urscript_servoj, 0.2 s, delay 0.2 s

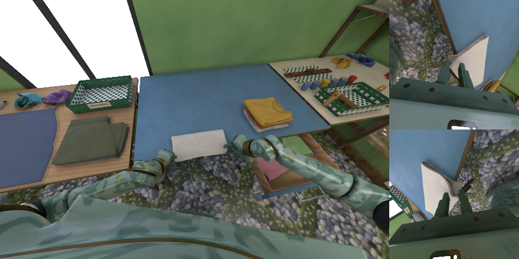R joints 41 44 -68 108 -149 55 80, 444 -105 810, 33 49 -81, -46 -66 -59, 24. L joints 6 40 -50 130 21 -84 -19, 349 143 809, 58 -17 -80, 77 -23 60, 22. Torso joints 344. Base. Head 9 54. Camera 136 11 1371, 58 9 -81, 15 -99 0
servoj([0.7159, 0.7636, -1.1793, 1.8875, -2.6003, 0.9679, 1.3908]) # right
rq_move(200) # right
servoj([0.1043, 0.6925, -0.8808, 2.2729, 0.3731, -1.4605, -0.3315]) # left
rq_move(205) # left
set_torso([0.344])
set_base([0.000, 0.000, 0.0000])
set_head([0.1514, 0.9493])

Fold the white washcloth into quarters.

servoj([0.6821, 0.8532, -1.1587, 1.9663, -2.5803, 0.9507, 1.3913]) # right
rq_move(189) # right
servoj([0.0282, 0.7449, -0.8806, 2.3558, 0.3259, -1.4710, -0.2970]) # left
rq_move(191) # left
